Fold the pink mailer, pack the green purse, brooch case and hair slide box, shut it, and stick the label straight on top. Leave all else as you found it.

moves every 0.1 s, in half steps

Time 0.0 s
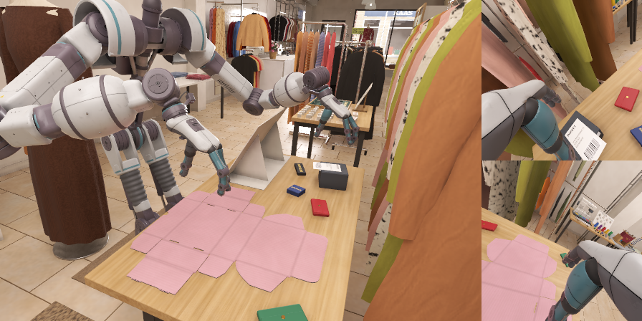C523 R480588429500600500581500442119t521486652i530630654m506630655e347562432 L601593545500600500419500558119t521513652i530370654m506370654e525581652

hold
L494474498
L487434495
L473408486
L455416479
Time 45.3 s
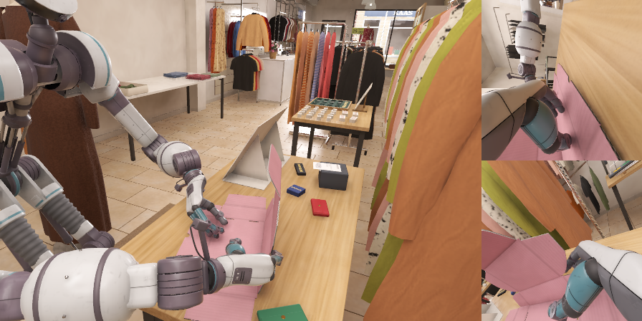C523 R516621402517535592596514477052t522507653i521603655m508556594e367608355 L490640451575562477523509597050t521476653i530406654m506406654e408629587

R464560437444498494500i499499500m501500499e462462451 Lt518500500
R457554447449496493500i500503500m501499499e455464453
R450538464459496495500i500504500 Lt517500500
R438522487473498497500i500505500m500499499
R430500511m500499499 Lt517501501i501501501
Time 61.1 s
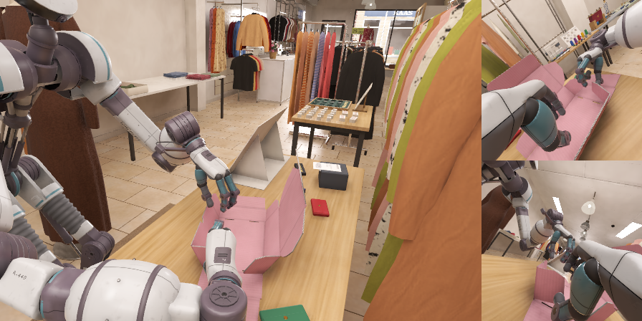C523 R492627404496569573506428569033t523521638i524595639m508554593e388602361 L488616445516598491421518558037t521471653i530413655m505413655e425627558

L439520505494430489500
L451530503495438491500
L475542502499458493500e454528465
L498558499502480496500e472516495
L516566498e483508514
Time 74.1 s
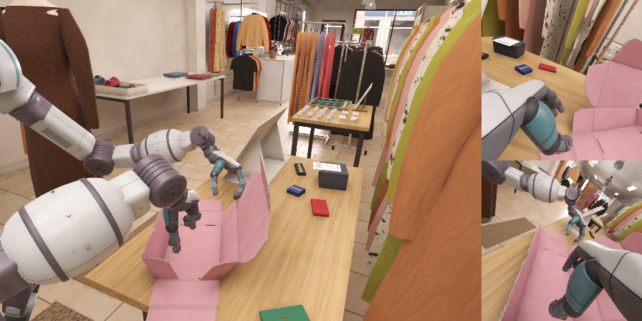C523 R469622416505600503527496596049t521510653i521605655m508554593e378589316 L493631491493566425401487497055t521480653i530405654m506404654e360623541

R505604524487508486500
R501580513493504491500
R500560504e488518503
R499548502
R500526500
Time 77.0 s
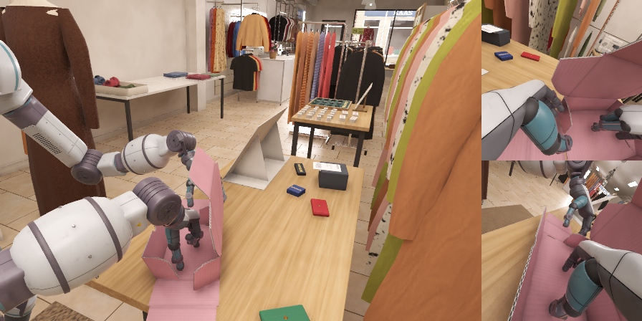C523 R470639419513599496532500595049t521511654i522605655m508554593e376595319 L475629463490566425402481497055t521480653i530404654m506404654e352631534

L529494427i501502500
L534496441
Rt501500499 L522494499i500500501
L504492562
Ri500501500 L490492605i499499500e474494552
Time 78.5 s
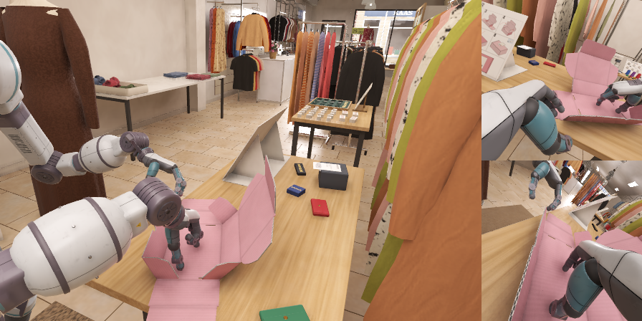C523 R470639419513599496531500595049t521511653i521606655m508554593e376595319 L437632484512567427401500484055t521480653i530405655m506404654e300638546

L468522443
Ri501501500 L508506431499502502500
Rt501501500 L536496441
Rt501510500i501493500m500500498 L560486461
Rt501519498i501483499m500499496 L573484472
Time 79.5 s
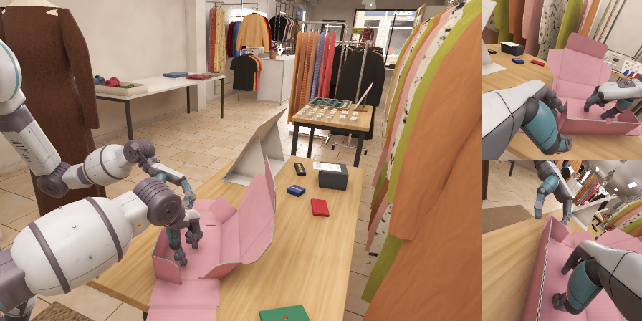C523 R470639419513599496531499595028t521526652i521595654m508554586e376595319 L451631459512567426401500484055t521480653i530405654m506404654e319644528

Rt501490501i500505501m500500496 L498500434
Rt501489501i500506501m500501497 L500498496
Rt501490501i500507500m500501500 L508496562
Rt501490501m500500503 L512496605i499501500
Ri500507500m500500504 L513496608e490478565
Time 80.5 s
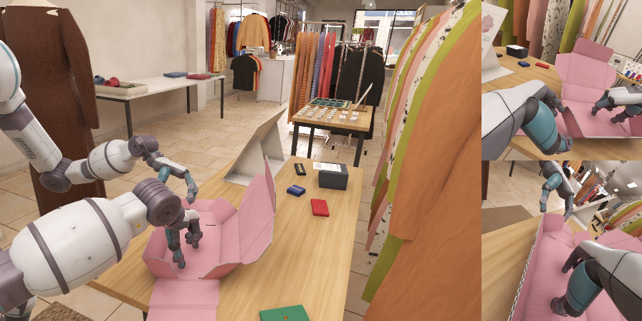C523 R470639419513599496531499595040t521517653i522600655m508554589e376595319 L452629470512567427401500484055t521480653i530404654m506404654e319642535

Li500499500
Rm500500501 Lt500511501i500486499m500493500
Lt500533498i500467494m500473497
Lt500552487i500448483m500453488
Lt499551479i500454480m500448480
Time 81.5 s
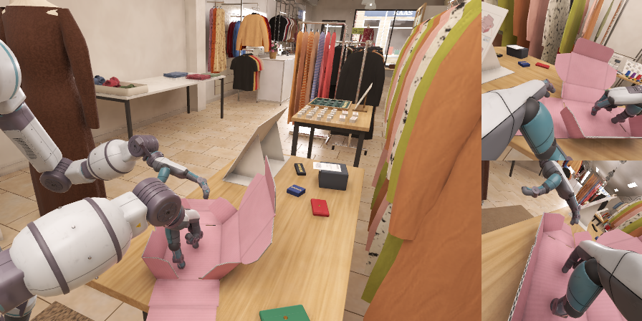C523 R470639419513599496531499595041t521516653i522601654m508554591e376595319 L452629470512567427401500484119t522544631i530341631m505341632e319642535

L527476498499500513500t500496503i500504504m500505505
L558440497498498530500t500493507i500507507m500509508
L585418495500496541500t500490509i500510509m500511509e671462475
L592422494499496548500t500492507i500505505m500505504e680448466
L595434491498498549500i500506505m500504504e675432466
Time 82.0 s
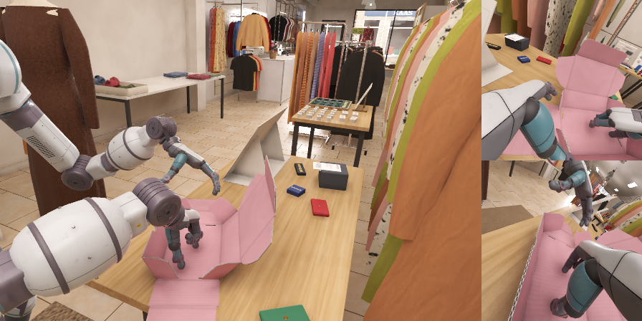C523 R470639419513599496531499595042t521515653i521601654m508554591e376595319 L465616469497566425405475482119t521535639i530349639m505351642e347635531

L600442495500496550500i500504503e669416472
L591458495500496546500i500504503
L555476498502498527500t500499501
L522492499t500499501
L502502501t500499500
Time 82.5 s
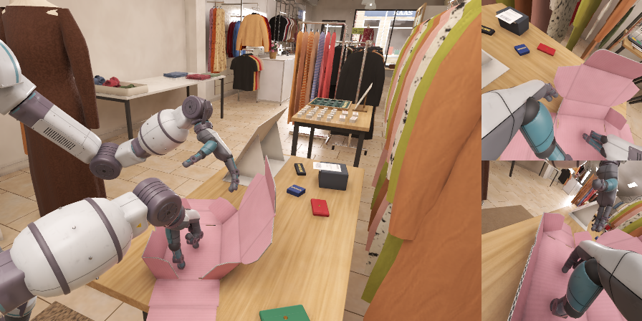C523 R470639419513599496531499595042t521515653i522601654m508554591e376595319 L481606468478562425417448481119t522532642i530354643m505353643e375620526

Lt500501500i500503502m500502501
Lt500502499i500499500m501500500
Lt500499500i500499500
Li500499499
L503504499
hold
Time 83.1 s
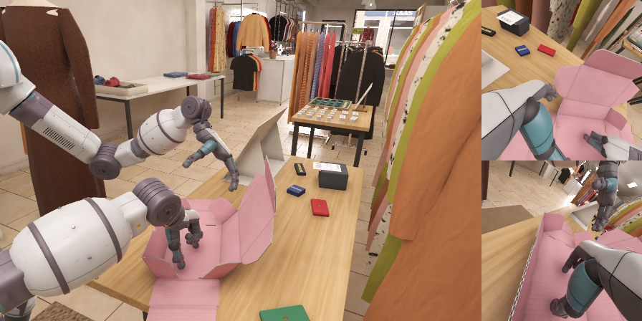C523 R470639419513599496531499595042t520515653i521601654m508554591e376595319 L481606469479563425416449480119t522530642i530354643m506353644e375620526

hold
Lt500501500
hold
Li500499500
L497512486t500503499i500497498m499498498
L493526466500498500500
L488534456
L487530460500498500500t500501499
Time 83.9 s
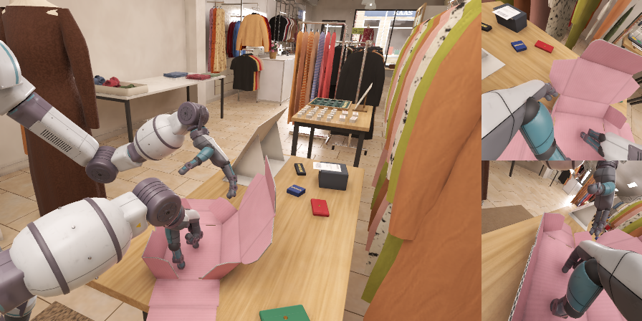C523 R470639419513599496531499595043t520515653i521601654m508554591e376595319 L479611462480563425417449479119t522533641i530351641m505351642e372623524

L486526466501498498500
L483524469502500496500
L475520472502500490500
L465518476504500485500
L458522482504500480500
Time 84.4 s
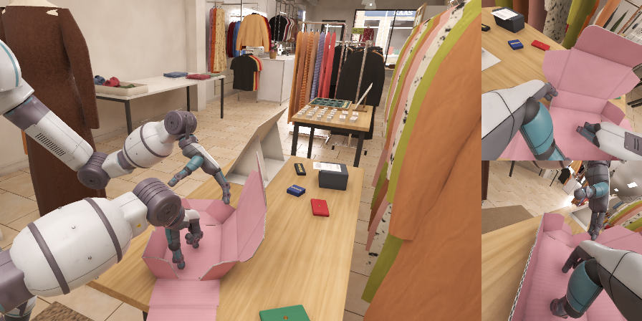C523 R470639419513599496531499595043t520515653i521601654m508554591e376595319 L472615455486566426412457478119t522533641i531351641m505350641e365629522

L455524487505500478500m501500500
L455530494505500478500
L457532495505500478500
L464534498506500476500i498500500m501501501
L471536496507500475500i497500499m501502501
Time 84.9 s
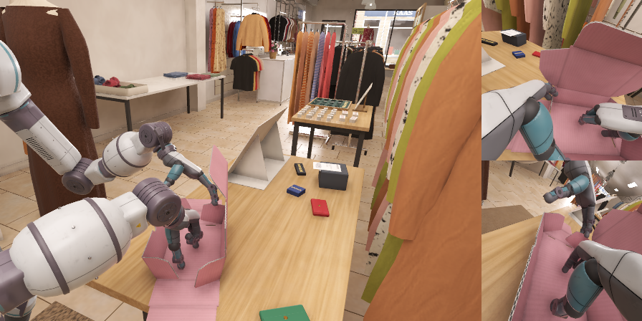C523 R470639419513599496531499595043t520515653i521601654m508554591e376595319 L463622454502572430405479476119t521533640i531351641m506349641e347637525

L481538498505500472500
L490538498506500470500
L496538498507500468500m501502501
L499538497507500468500i497500500
L501530498506500476500i496500500
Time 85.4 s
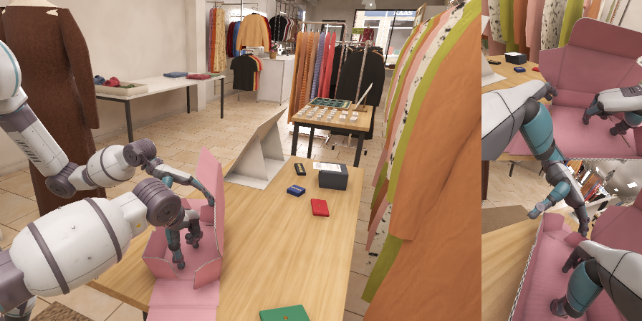C523 R470639419513599496531499595043t520515653i521601654m508554591e376595319 L461630454523573435403509475119t521533640i531351640m505350642e330643527

hold
hold
hold
hold
L507504503t500497501i498502501m501503502
L510500507t500494504i499505505m501506505
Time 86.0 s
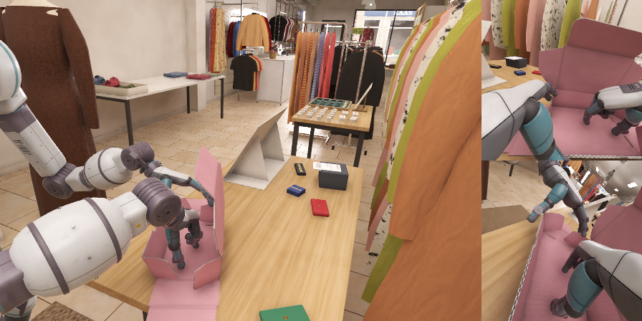C523 R470639419513599496531499595043t520515653i521601654m508554591e376595319 L461630454525573436404512475119t521532641i530351640m505351642e327643526

L514498508t500491506i499509507m501509507
L514498508t500490507i499511508m501511508
L514500508498502504500t500502499i499512507m501512507
L515504506t500508495i499512507m501513507
L515504506i498511505m501512504
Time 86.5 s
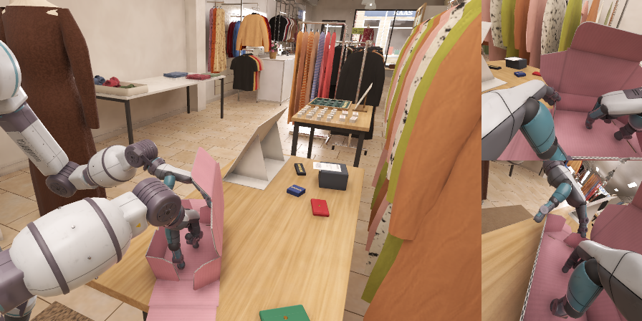C523 R470639419513599496531500595043t520514653i521601654m508554591e376595319 L463628456525572436404511476119t522530643i532367652m505366653e329642528

L514506504499500506500t500498499i498503500m501502500
L515506504t500490504i498502500m501501500
L515504504t500489505i498501500m501500500
Rm500500501 Lt500496501i498499500m501500500
Lt499498500i498501500m501501500
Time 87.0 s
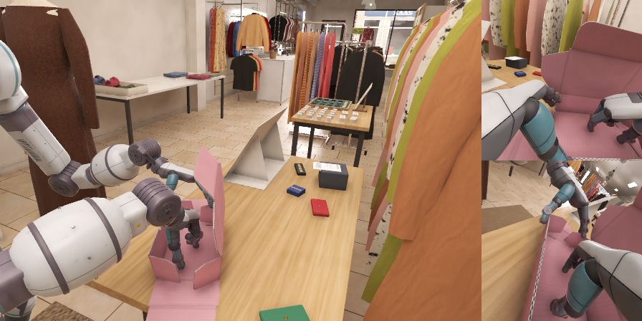C523 R470639419513599496532500595043t521514653i521601654m508554591e376595319 L465628457524573436404510475119t522523645i532371653m505368653e332642528

Lt499496502i498503502m501504502
Lt500495503i498505502
Lt500494503i498505502m501505502
Lt500493503i498506502m501506501
Lt500492503i498505502m501506501
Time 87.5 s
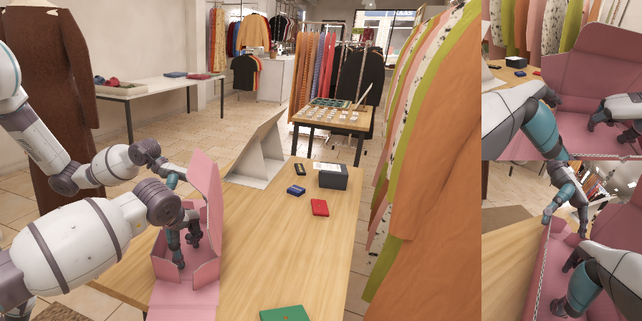C523 R470639419513599496532500595043t521514653i521601654m508554591e376595319 L465628457524573436404510475119t521516649i532377656m505373655e332642528

Lt500493502i498505501
Lt500493502i498504501m501505500
Lt500493502i498504500m501505500
hold
Lt500494502
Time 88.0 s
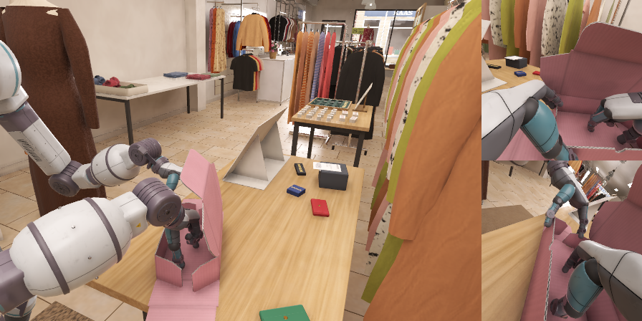C523 R470639419513599496531500595043t521514653i521601654m508554591e376595319 L466628457523573436404509475109t522509651i531384657m505376655e332642528

Lt500495502i499503500m501506500
Lt500492504i499509499m501513500
Lt500493503i499507499m501512500
Lt500495502i499503499m501509500
Lt500497501i499498499m501505500
R501504498t501506498i501496500m500500499 Lt500499500i499496499
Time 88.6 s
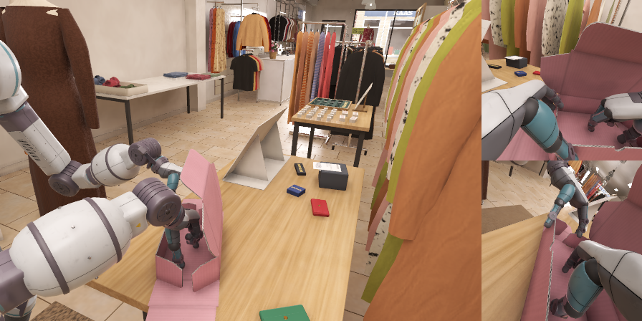C523 R470639419513599496532500595043t521514653i521601654m508554591e376595319 L465628457523573436404509475102t522508653i531390656m504382654e332642528

R501466498t502519496i502484499m500500497 Lt500499500
R498424499t503531493i504471496m500500496 Lt500499500m502504500
R494390499t503530492i504471494m500500496 Lt500501500i499496500
R486392492t502519494m500500496 Lt500499500i499498499m501505500
R487404470t498473502i497525498m500500505 Lt500499500
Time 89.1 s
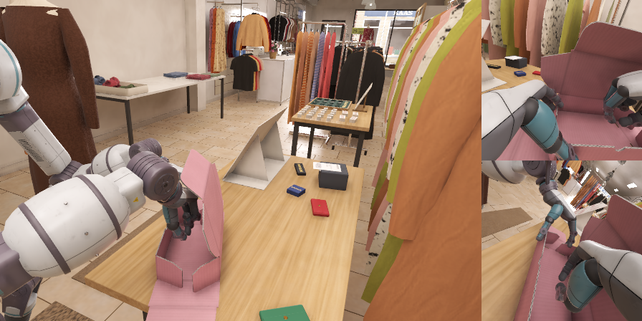C523 R469621418513599496531500595000t524547644i526570649m508554586e379589316 L466628457523573436403509476104t522509653i531388655m505382654e332642528

R488428441t498470500i497528496e487458455 Lm501505500
R492452407i497524495m500500506 Li498498500
R492470392506498502500t500491497i500505492
R493478399515492504500t501500493i501499493
R495484424526484505500t501504494i501497496
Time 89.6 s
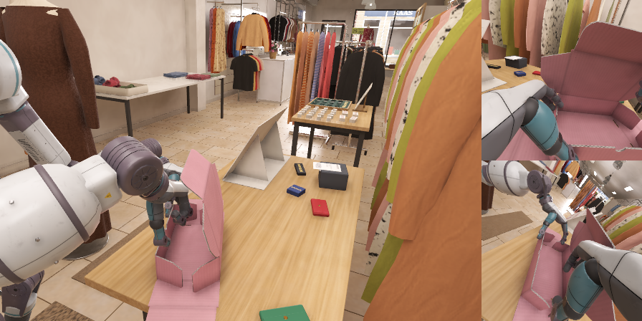C523 R466609400512599498530498595037t522518645i523596643m508554593e370581303 L466628457523573436403509476103t522509653i531389655m504382654e332641528

R500492459522488505500t501503494i501498496
Ri500500499
R501502503502498501500i500501500
hold
R500502500500500500500
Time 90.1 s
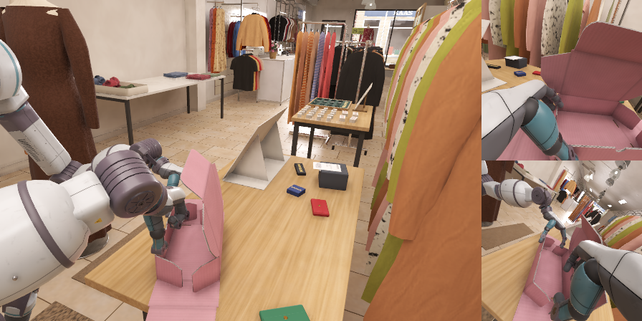C523 R466607393510599511523487596033t524521638i524595639m508554593e367582300 L466628457523573436403509476103t522509653i531389655m504383654e332641528

R500500500500500500500 L500500500500500500500
hold
hold
hold
hold
R502502490523488503500 L500502500499500502500
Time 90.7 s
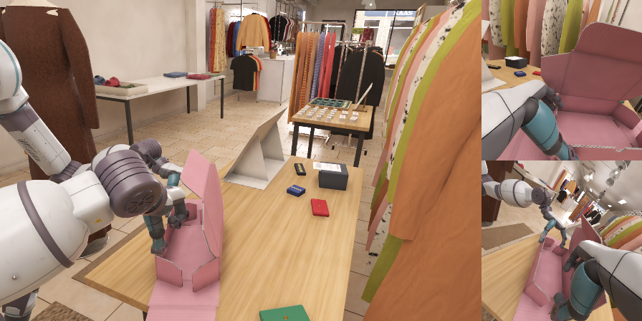C523 R466607393510599511523487596033t524521638i524595639m508554593e367582300 L466628457524573436404510476103t522509653i531389655m504383654e332641528

R502506481545478506500 L498502499
R503516473561468509500 L498502499499500502500
R502526475568464509500
R504540480571462511500
R503550484567466511500
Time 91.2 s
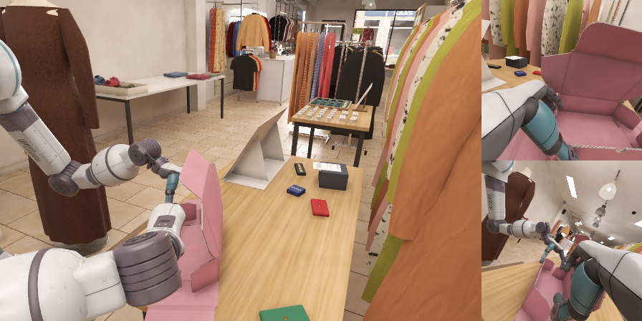C523 R466610390495582558502442582033t524521638i524595639m508554593e366596309 L465628457523573436404509475103t522509653i531389655m504383654e332641528

R501536492544478508500
R501516498518490503500
hold
L500502500
hold
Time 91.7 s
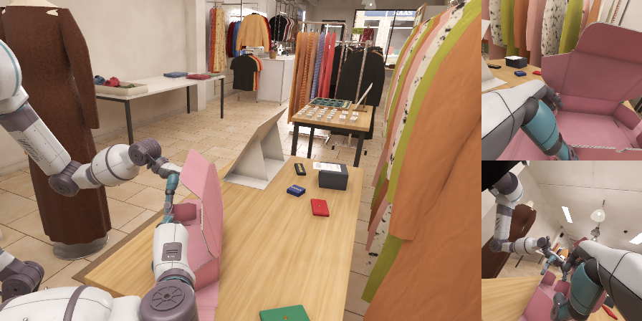C523 R465614389486569571496427569033t524521638i524595639m508554593e369602318 L466628457523573436403509476103t522509653i531389655m504383654e332641528

hold
hold
R503502499
hold
R503502499
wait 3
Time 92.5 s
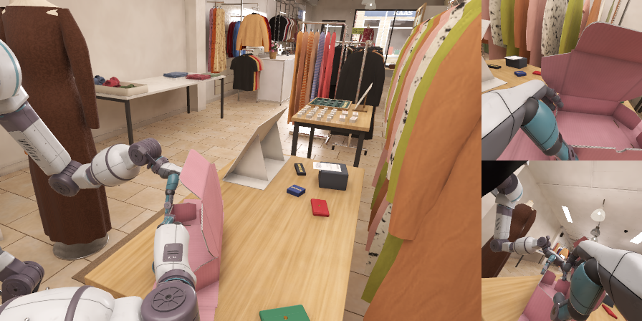C523 R466614389486569571496428569033t524521638i524595639m508554593e369602318 L466628457523573436403509475103t522509653i531389655m504383654e332641528

R498540510500502500500
R494574524500504500500e487526514
R492580544500504500500e487532521
R495550557e493524521
R498524571
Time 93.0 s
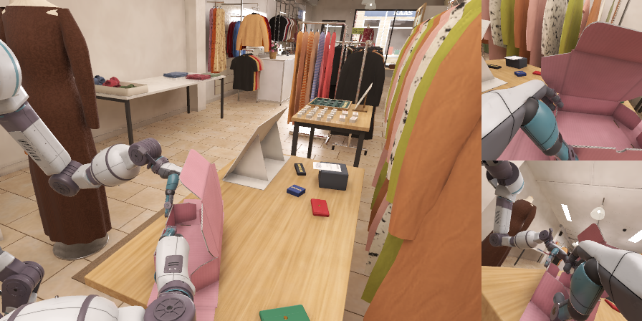C523 R465626395488568572498427569033t524521638i524595639m508554593e367607322 L466628457523573436404509475103t521509653i531389655m504383654e332641528

R497512579
R493502577
R484502567500502500500
R472500555e482516501
R464500543
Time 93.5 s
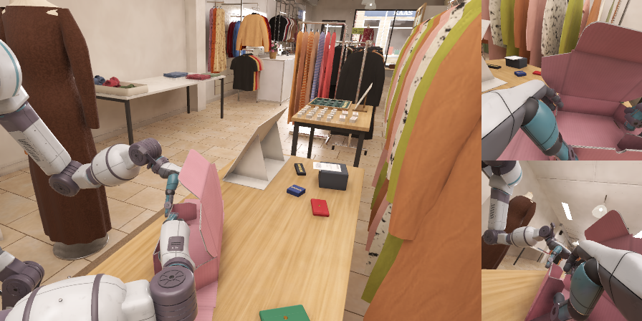C523 R462628415488569571498428569033t524521638i524595639m508554593e366612327 L466628457523573436403509476103t521509653i531389655m504383654e332641528

R472500525
hold
hold
R506500496
R524500480
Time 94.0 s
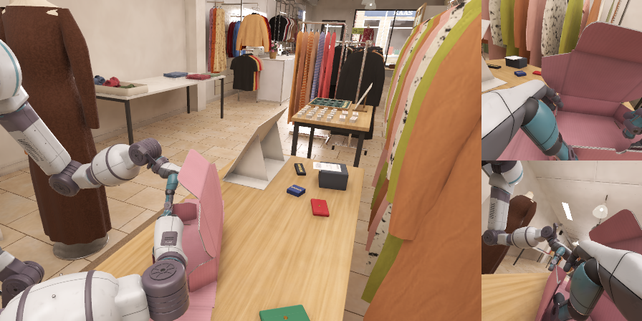C523 R458628417488569572498428569033t523521638i524595639m508554593e364613326 L466628457523573436403509476103t521509653i531389655m504383654e332641528

R541500459
R545500435
R535498419
R522498407e512470477
R519498406499500497500e507470473
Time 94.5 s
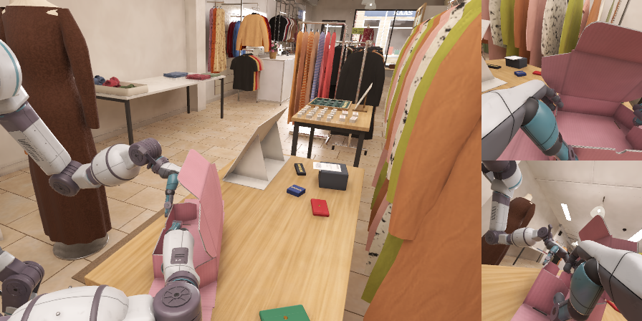C523 R467628401488568572498427569033t524521638i524595639m508554593e369608325 L466628457523573436403509476103t521509653i531389655m504383654e332641528

R521498424497506486500
R528500449498514473500
R536500476499522456500 Lt500499501
R541502491499526447500
R539504506498526449500
